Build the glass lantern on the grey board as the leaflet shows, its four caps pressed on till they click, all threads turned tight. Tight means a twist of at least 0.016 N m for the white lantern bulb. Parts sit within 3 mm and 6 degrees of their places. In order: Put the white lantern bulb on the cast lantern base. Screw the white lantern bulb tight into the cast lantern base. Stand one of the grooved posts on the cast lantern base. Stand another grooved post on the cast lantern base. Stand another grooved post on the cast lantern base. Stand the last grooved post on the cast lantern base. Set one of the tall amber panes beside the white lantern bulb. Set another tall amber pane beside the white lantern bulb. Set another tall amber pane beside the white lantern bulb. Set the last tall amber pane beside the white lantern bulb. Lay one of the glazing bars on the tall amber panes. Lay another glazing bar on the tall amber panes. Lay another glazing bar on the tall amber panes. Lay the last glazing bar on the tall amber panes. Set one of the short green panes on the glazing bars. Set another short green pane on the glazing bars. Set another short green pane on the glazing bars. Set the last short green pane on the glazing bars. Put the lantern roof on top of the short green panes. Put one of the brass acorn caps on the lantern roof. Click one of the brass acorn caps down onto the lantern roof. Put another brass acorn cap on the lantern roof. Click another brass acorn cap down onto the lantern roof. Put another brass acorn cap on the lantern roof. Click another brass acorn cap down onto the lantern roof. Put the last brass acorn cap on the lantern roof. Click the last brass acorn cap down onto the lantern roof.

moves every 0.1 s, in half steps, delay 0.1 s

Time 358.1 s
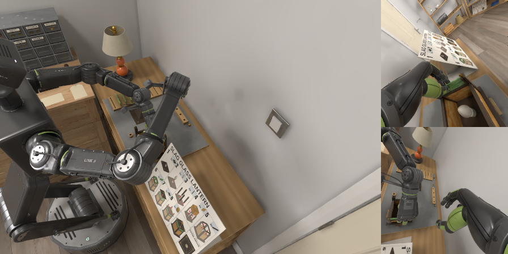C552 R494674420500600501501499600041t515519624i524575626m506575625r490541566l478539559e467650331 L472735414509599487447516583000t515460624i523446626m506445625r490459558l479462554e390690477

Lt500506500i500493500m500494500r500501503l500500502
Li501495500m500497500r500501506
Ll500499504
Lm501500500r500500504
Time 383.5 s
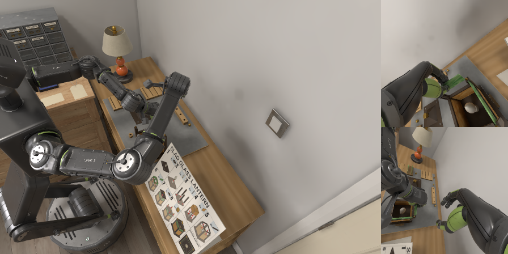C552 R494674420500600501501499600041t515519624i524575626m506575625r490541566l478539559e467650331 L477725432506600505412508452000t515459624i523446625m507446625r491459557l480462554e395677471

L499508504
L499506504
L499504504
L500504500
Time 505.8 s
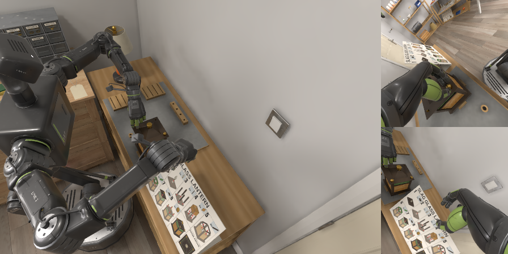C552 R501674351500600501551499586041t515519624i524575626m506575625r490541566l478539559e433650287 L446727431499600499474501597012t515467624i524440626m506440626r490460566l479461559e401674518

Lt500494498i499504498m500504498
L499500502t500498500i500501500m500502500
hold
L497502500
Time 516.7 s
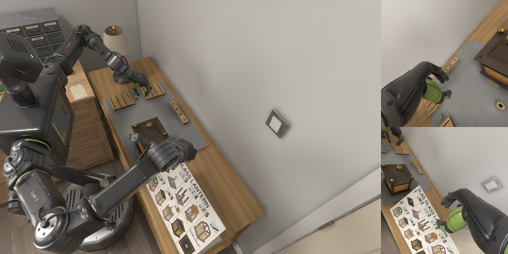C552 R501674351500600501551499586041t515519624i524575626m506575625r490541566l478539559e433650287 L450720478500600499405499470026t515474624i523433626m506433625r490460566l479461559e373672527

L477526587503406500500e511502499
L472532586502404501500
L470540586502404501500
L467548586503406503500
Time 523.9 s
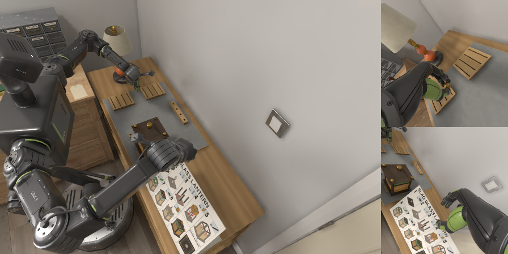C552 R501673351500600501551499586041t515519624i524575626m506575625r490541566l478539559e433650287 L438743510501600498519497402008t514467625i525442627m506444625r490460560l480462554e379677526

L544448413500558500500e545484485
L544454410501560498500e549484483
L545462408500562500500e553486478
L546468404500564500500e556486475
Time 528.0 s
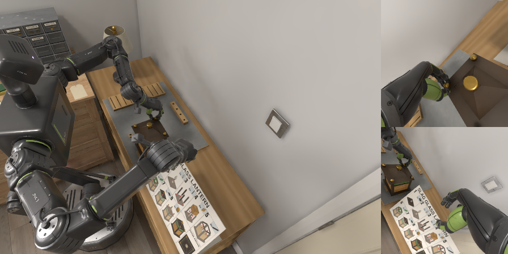C552 R501674351500600501551499586041t515519624i524575626m506575625r490541566l478539559e433650287 L470731445499600500403499474008t514466625i525443626m506444625r490460560l480462554e414673508

hold
hold
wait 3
Lt502491498i498506498m500503499l500501500
Lt501497499i499502499m500501499l499500500
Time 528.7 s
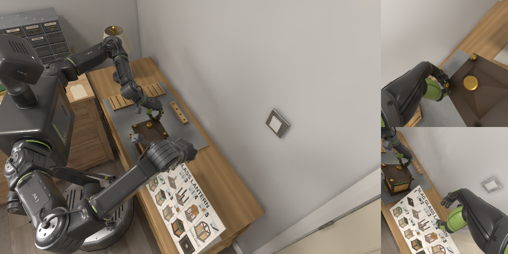C552 R501674351500600501551499586041t515519624i524575626m506575625r490541566l478539559e433650287 L470731445499600500403499474008t514466625i525442627m506444625r490460560l480462554e414673508

Lt500501500i500499500m500499500l500499500
Lt500503500i500497500m500497500l501499500
Lt500505500i500495500m500495500l501500500
Lt501505500i500492499m500492500r500500502l500500502
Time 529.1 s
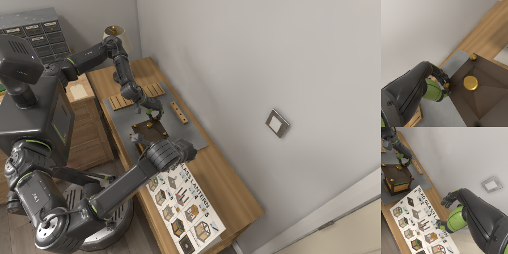C552 R501674351500600501551499586041t515519624i524575626m506575625r490541566l478539559e433650287 L470731445499600500403499474013t514469625i525440627m506442625r490460560l479461554e414673508

Lt501501500i499495499m500494500l500500503
Li499499499m500497500
Lr500500502
Lm500501500r500500502l500500502
Lr500500502
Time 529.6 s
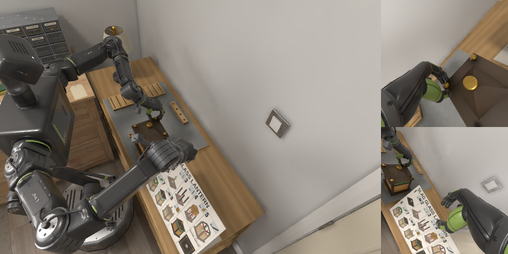C552 R501674351500600501551499586041t515519624i524575626m506575625r490541566l478539559e433650287 L470731445499600500403499474020t515471625i524436625m506436625r490460563l479462557e414673508

Lr500500502
Lr500500502l500499501
L497496500
L497490500
L496484499
L496480499
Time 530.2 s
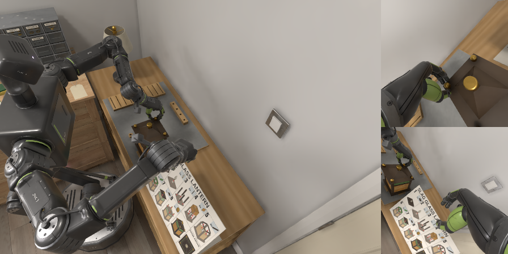C552 R501674351500600501551499586041t515519624i524575626m506575625r490541566l478539559e433650287 L470731445499600500403499474020t515471625i524436625m506436625r490460566l478461559e414673508

L496482499
L497488500
hold
hold
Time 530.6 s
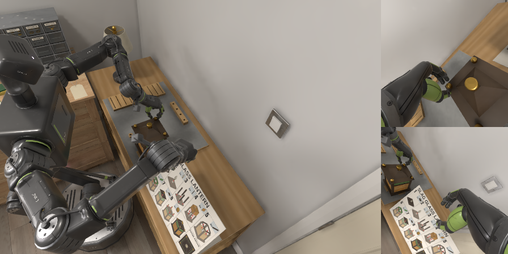C552 R501674351500600501551499586041t515519624i524575626m506575625r490541566l478539559e433650287 L470727444499600500403499474020t515471625i524436625m506436625r490460566l478461559e414671508

hold
Lt500494500i500505500m500505500
hold
Lt500494500i500505500m500505500
Lt500498499i500501500m500501500
L497500500t500492497i499504499m500504498r500500499
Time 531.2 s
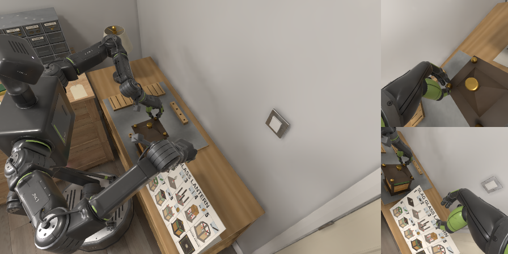C552 R501674351500600501551499586041t515519624i524575626m506575625r490541566l478539559e433650287 L470728444499600500403499474010t515465625i524440625m506441625r490460566l478461559e414671508

Lt500498500i500503500m500502500r500500501
L497502500t500494499i499503499m500503499r500500499
L497502500t501490496i499505498m500505498r500500497l501500498
L497504500t500502500i500500501m500499501r500500501l501500501
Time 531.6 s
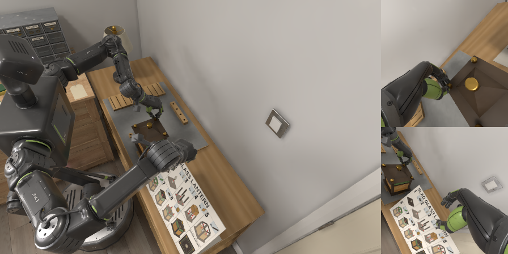C552 R501674351500600501551499586041t515519624i524575626m506575625r490541566l478539559e433650287 L470728444499600500403499474002t515461624i524444625m506444624r490460566l478461559e414672508

Li501499501
Lt500504501i500498500m500498501r500500502l500500501
Lt500496499i500501499m500501500r500500498l500500498
Lt500493498i499502499r500500497
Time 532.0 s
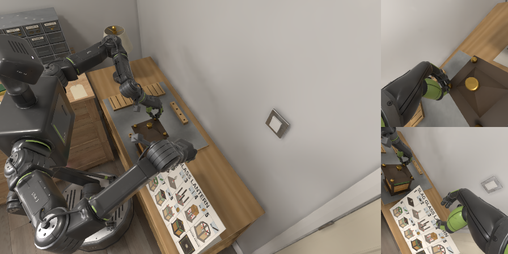C552 R501674351500600501551499586041t515519624i524575626m506575625r490541566l478539559e433650287 L470728444499600500403499474001t515461623i524444625m506446624r490460566l479461560e414672508

Lr500500497l501500497
Lt500497500r500500497
Lr500500497l500500498
Lt501497499r500500497l500500498
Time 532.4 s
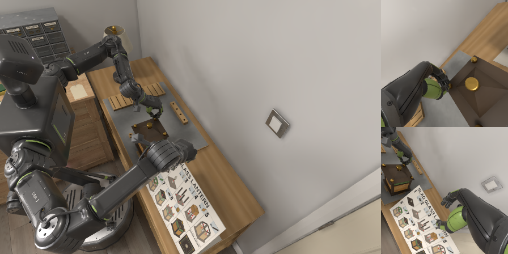C552 R501674351500600501551499586041t515519624i524575626m506575625r490541566l478539559e433650287 L470728444499600500403499474000t515457623i523445624m506446624r490460563l479461557e414672508

Li500501500
Lt500499499r500499498l500499498
L497504500t500501500i501500500m500500501
L497510500l500499500
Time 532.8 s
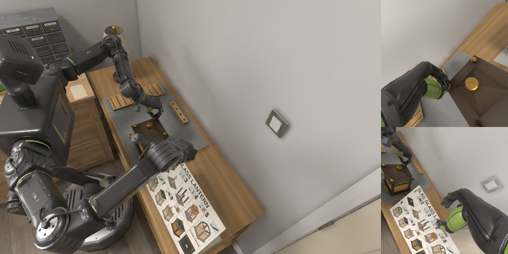C552 R501674351500600501551499586041t515519624i524575626m506575625r490541566l478539559e433650287 L470728444499600500403499474000t515457623i523445625m506446624r491460560l479461554e414672508

L496512502m500499501r499499501
L494514501
L494514501t500499500i499501500
L497516500m500501500r500500499
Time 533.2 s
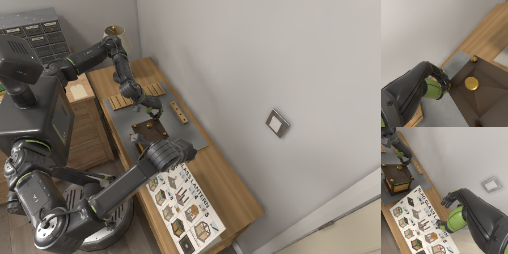C552 R501673351500600501551499586041t515519624i524575626m506575625r490541566l478539559e433650287 L470728444500600500403500474000t516458622i524445625m506447624r490459560l479460554e414672508

Lt500498500l500500499
L494516501r500499498
Lt500499500
Lm501500500
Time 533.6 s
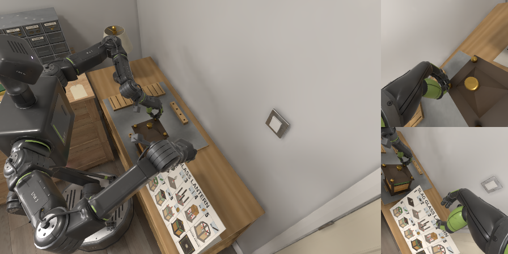C552 R501674351500600501551499586041t515519624i524575626m506575625r490541566l478539559e433650287 L470729444500600500403500474000t516457623i523444625m506447624r490459559l478459554e414672508

Lt499501501i500501500
Lt499502501m500499501r500501501l501500501
Lr500501502
L499498502500500500500i499500500
L497496500t500501500i499500500m501500500r500499500l499500500
L494490501500500503500i500499500m501499500r500499499
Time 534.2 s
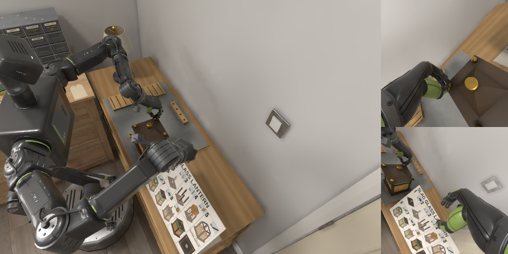C552 R501674351500600501551499586041t515519624i524575626m506575625r490541566l478539559e433650287 L470728444500600500403500474000t515458623i523444625m506446625r490459560l479460554e414672508

L488462503t501502500i501497500m500497500l500500499
L480436509t500506500i501493500m500493500l501500500
L462436518t500520501i500482500m500481500r500500502l501500502
L450450527t499529502i500478501m500475501l500500503
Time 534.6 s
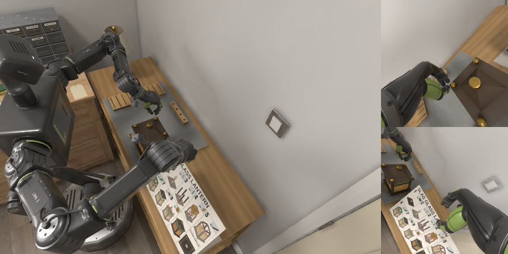C552 R501674351500600501551499586041t515519624i524575626m506575625r490541566l478539559e433650287 L467719446499600501403499474007t516462623i524440625m506441624r490458559l478460554e412669509

L458468523t500525501i500479500m500478501
L470480515i500488500r500500502
L485492506l500500502
Lt500502500r500500502
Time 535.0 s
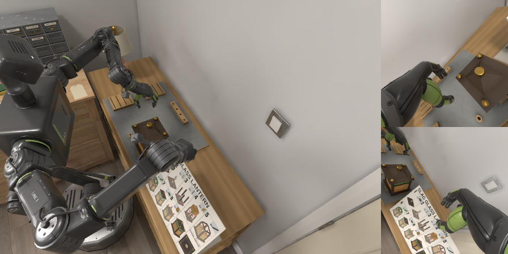C552 R501673351500600501551499586041t515519624i524575626m506575625r490541566l478539559e433650287 L459713450499600500403499474058t515489625i524416625m507417625r490458562l478460557e405666514

Lr500500502
hold
Lr500501501l501501501
Lr500501501
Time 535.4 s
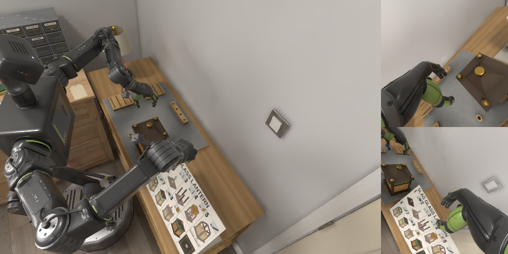C552 R501674351500600501551499586041t515519624i524575626m506575625r490541566l478539559e433650287 L459713450499600501403499474059t515490625i524416626m507416625r490458564l478460558e405666515

hold
Lr500501501
hold
Lr500501501
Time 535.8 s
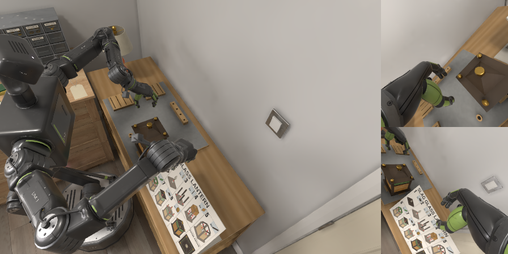C552 R501674351500600501551499586041t515519624i524575626m506575625r490541566l478539559e433650287 L459713450499600501403499474059t515490625i524416626m507416625r490459565l478461559e405666515

hold
hold
hold
hold
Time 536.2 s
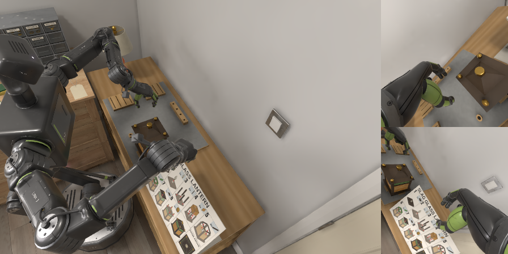C552 R501674351500600501551499586041t515519624i524575626m506575625r490541566l478539559e433650287 L459713450499600501403499474059t515490625i524416626m507416625r490460565l479461559e405666515

done
